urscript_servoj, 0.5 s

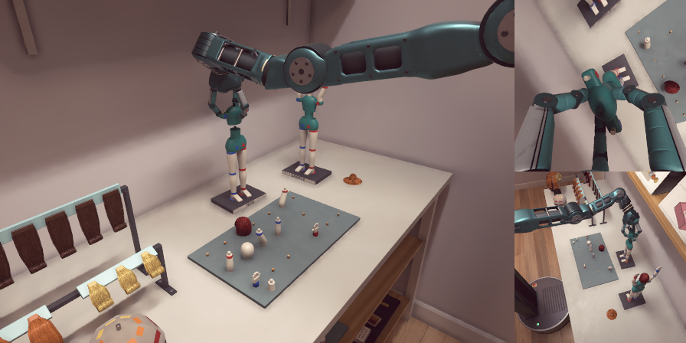R joints -10 70 32 -57 -82 -110, 733 -26 299, 16 -31 -94, -43 84 -34, 36, tips 0 -25 151, 24 14 151, -23 13 151. Torso joints 677. Base. Camera -10 674 596, 61 -66 -44, -74 -67 -2
servoj([-0.1748, 1.2246, 0.5669, -0.9904, -1.4307, -1.9155])
rq_move(193)
set_thumb([0.000, -0.025, 0.151])
set_index([0.024, 0.014, 0.151])
set_middle([-0.023, 0.013, 0.151])
set_torso([0.677])
set_base([0.000, 0.000, 0.0000])

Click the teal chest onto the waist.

servoj([-0.1635, 1.2150, 0.5690, -0.9547, -1.4046, -1.9591])
rq_move(219)
set_thumb([0.000, -0.009, 0.144])
set_index([-0.003, 0.001, 0.136])
set_middle([0.003, 0.004, 0.138])
set_base([0.000, 0.000, 0.0005])
